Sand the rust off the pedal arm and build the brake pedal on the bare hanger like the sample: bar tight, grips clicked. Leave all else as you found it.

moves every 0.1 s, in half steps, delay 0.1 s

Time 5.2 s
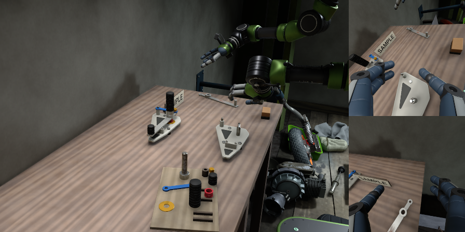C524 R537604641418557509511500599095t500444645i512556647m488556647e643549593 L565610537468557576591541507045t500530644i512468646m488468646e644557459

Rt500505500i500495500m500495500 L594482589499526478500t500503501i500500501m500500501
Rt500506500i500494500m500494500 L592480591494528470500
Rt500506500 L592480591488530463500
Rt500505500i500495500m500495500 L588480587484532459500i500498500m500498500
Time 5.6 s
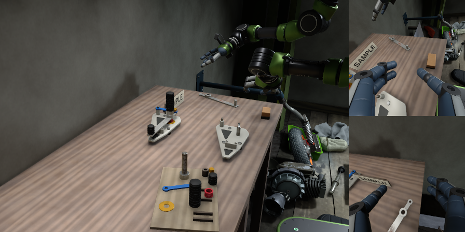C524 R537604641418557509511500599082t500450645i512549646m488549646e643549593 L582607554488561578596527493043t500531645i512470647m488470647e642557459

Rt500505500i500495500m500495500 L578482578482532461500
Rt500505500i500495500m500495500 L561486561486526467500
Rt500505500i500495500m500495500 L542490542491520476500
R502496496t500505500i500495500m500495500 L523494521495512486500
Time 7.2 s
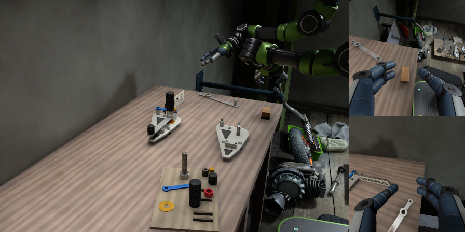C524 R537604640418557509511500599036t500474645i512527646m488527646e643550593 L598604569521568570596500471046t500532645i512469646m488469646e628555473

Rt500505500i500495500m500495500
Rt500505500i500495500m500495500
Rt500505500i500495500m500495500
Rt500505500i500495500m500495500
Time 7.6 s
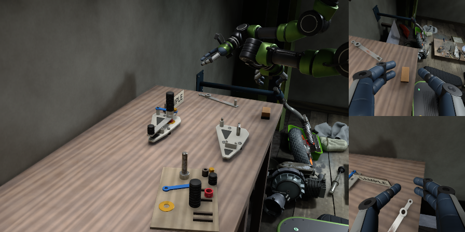C524 R537604641418557509511500599023t500480645i512521646m488521646e643550593 L598604569521568570596500471046t500532645i512469646m488469646e628555473

Rt500505500i500495500m500495500
R502500498t500505500i500495500m500495500 L502502498
R502510498t500505500i500495500m500495500e498512502 L502512498e500514500
R502526498t500505500i500495500m500495500e498528502 L502528498e500530500
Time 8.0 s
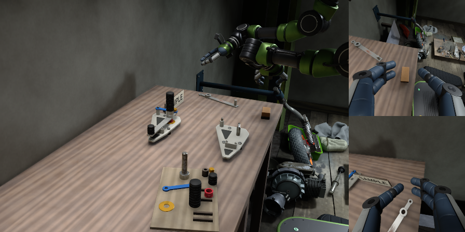C524 R537604641418557509511500599013t500486645i512516647m488516647e643550593 L598604569521568570596500471046t500532645i512469646m488469646e628555473

R500544498t500505500i500495500m500495500e496542502 L502544498e500544500
R500558498t500505500i500495500m500495500e496546504 L502556498e498548502
R500558498t500505500i500495500m500495500e496548504 L500558498e498550502
R502556496t500504500i500495500m500495500e496548504 L500556496e498550502
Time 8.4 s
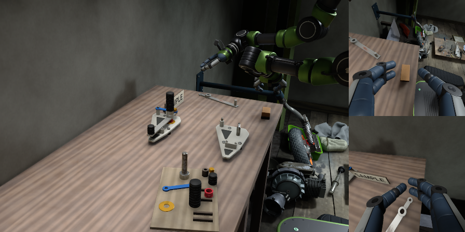C524 R537613641418557509511500599002t500491645i512510647m488510647e643556593 L598613569521568570596500471046t500532645i512469646m488469646e628562473

R502548498i500495500m500495500e498548502 L502550496e500550500
R502544496t500502499i500498499m500498499e498548502 L502546498e500550500
R502544498t500510496i500493497m500493497e498548502 L502546498e500550500
R502546498t500519490i500486493m500486493e498548502 L502546498e498550500
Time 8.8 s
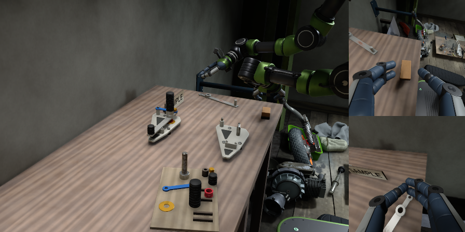C524 R537623641418557509511500599000t500496645i512505646m488505646e643567593 L598623569521568570596500471046t500532645i512469646m488469646e628573473

R500544498t500526482i500479488m500479488e498548502 L500546498e500550500
R500536498t500519488i500484492m500484492e500550500 L500538498e500550500
R500520496t500511493i500490495m500490495e500538498 L500522498e500538500
R502508496t500503499i500496499m500496499
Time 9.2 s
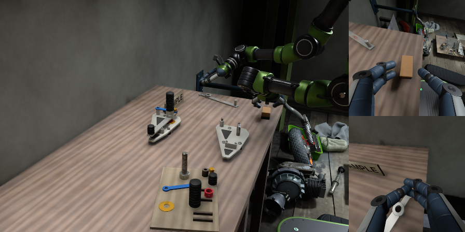C524 R537630641418557509511500599000t500501642i512503645m488503645e643576593 L598631569521568570596500471046t500532645i512469646m488469646e628581473

Rt500497502i500501501m500501501
R502498498t500497501i500502501m500502501
Ri500502500m500502500
Rt500498500
L502500498
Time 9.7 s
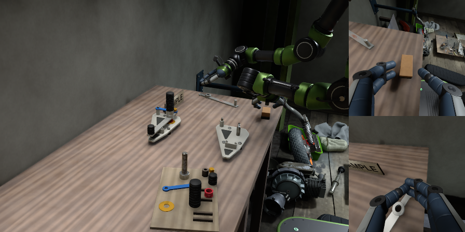C524 R537630640418557509511500599000t500498643i512505646m488505646e643576593 L598631569521568570596500471046t500532645i512469646m488469646e628582473

L504506502
L506516506502498500500
L507528514
L509542520
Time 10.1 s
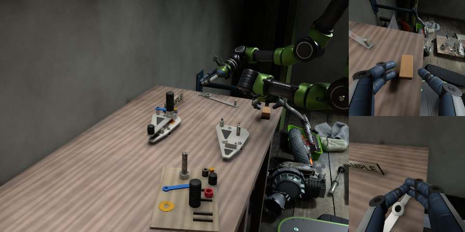C524 R537630641418557509511500599000t500497643i512505645m488505645e643576593 L599633570521568570596500471046t500532645i512469646m488469646e628582473

L509542524
L507536518
L505526512
L504518508
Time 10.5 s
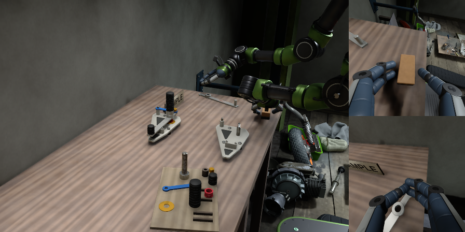C524 R537631641418557509511500599000t500497643i512505645m488505645e643576593 L600640574521568570596500472046t500532645i512469646m488469646e626581476

L504510504
hold
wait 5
R502500496498500500500 Lt500495500i500505500m500505500
hold
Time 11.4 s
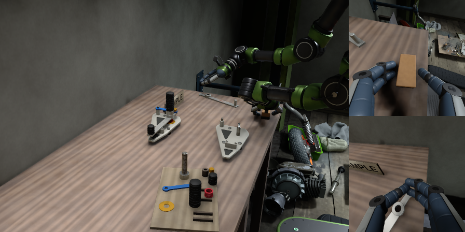C524 R537630641418557509511500599000t500497643i512505645m488505645e643576593 L600641575521568570596500472046t500532645i512469646m488469646e626581477

R502500496 L500496498t500495500i500505500m500505500
Ri500502501 Lt500495500i500505500m500505500
Rm500502501 L502494498t500495500i500505500m500505500
L502494498t500495500i500505500m500505500
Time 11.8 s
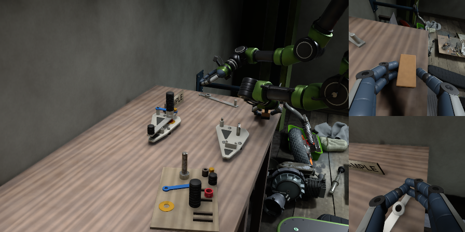C524 R537631640418557509511501599000t500497643i512505646m488505645e643576593 L600641575521568570596500472033t500525645i512475646m488475647e626581477

Rt500498500i500501500 L502488498t500499500i500501500m500501500
Rm500501500 L500478498t500490497i500507498m500507498
L500456500t500480492i500514495m500515495
L496438502498496500500t500473488i500520492m500521492
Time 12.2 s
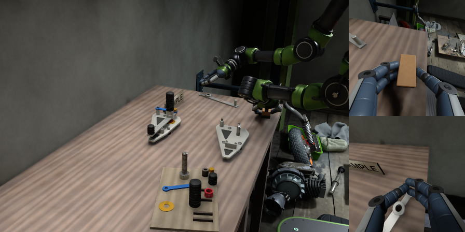C524 R537631640418557509511501599000t500496643i512506646m488506646e643576593 L600639575521568570596500472031t500524646i512477647m488476647e626581476

L485436515496488500500t500475489
Rt500500501 L470450533492476500500i500521492m500522492
Rt500504499i500496499m500496499 L449470555488460499500i500521493
Rt500513493i500489495m500489495 L432484573486448499500
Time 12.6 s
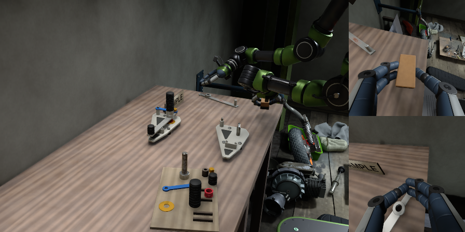C524 R537631640418557509511501599000t500496643i512506646m488506646e643576593 L596629579514570570598499481028t500522644i512477646m488476646e626581478

Rt500516491i500487494m500487494 L422492582488438501500
Rt500508496i500493497m500493497 L417496588490432501500
Rt500501500i500499500m500499500 L417496590496430504500
Rt500497502i500502501m500502501 L415496590502430506500
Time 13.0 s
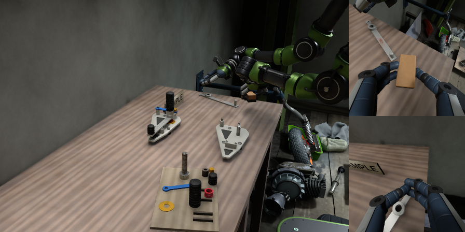C524 R537631640418557509511501599000t500499642i512504645m488504645e643576593 L582628594488576564598499519028t500522644i512477646m488476646e621578486

Rt500497501 L417496588508430508500
L420496586512434509500
L430500573514444509500
L445504557514456509500
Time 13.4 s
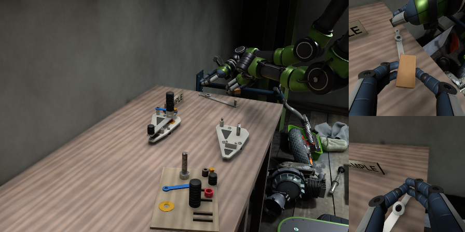C524 R537631640418557509511501599000t500496643i512506646m488506646e643576593 L566628610460573556582501557028t500522644i512477646m488476646e618573497

Rt500500501 L464516534510470506500
L483522517508484504500
Ri500499500m500499500 L494518504
L498510498502498502500
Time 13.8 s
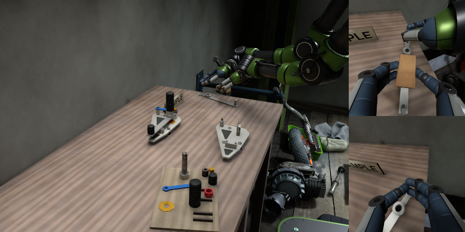C524 R537631640418557509511501599000t500497644i512506646m488506646e643576593 L560630617449569552572500570028t500522644i512477646m488476646e617571502

L500500498
hold
Rt500501500
hold
hold
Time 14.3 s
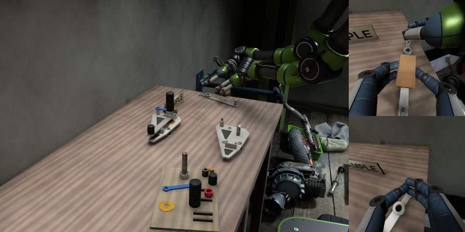C524 R537631640418557509511501599000t500497644i512505646m488505646e643576593 L559631617448568552571500570028t500522644i512477646m488476646e617571502

hold
hold
Ri500498499m500498499
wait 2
R496506498t500501500
R492518498 L504498496
R486532499 L511508489500498500500
R484542499 L519520483498498500500
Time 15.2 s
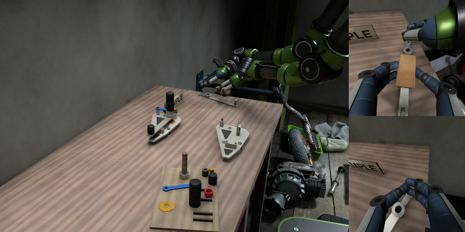C524 R536633640418557509511501599000t500497644i512505646m488505646e642576594 L560631617448568552571500570028t500522644i512477646m488476646e617571502

R490540499 L525536475498498498500
R496532498502500498500 L527544475498498498500
R500522498 L521542481
R500516498 L508530490500498500500
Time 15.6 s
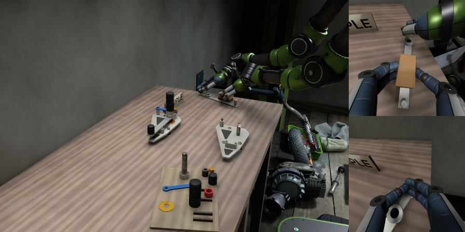C524 R534640640419558509511500599000t500497644i512505646m488505646e638573597 L563638613448569551570500571028t500522644i512477646m488476646e619572499

R502510498500500500500 L496516504
L483508515
L469508528
L458508538
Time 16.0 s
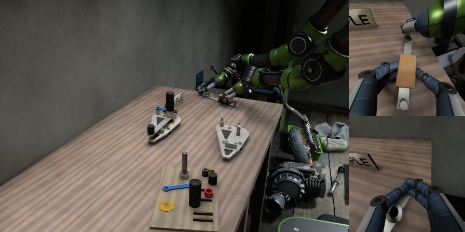C524 R534641640418557509511500599000t500497644i512505646m488505646e637572598 L563640614447568551569500572028t500522644i512477646m488476646e618571502

L460506538
L471506529
L490506507
L509506486
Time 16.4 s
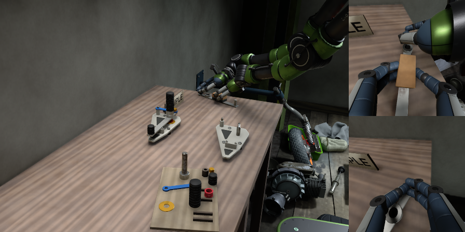C524 R534641641418557509511500599000t500497644i512505646m488504645e637572598 L556640621447568550569501572028t500522644i512477646m488476646e611562512

R502506496 L530506465
Rt500501499 L542506454
Rm500501501 L542508454
L534508464
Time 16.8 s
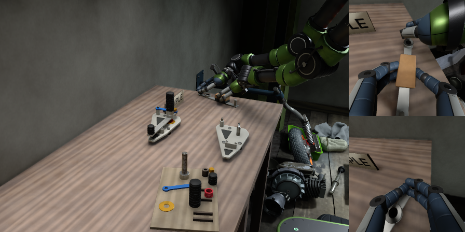C524 R534641641419557509511500599000t500497644i512505646m488504645e637573598 L561640616447568550569501572028t500522644i512477646m488476646e615568506

Rt500501500 L515508485t500477491i500521492m500522492
L494508506
Rt500501500 L475506525
Rt500500499m500501500 L462506536
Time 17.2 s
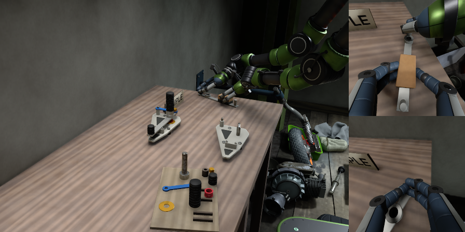C524 R534641641418557509511500599000t500497644i512505646m488504646e637572598 L562640614447568551569500572028t500522644i512478646m488477646e618571502

L460506536
L469506528
Rm500501501 L490506507
Rt500501500 L511506485
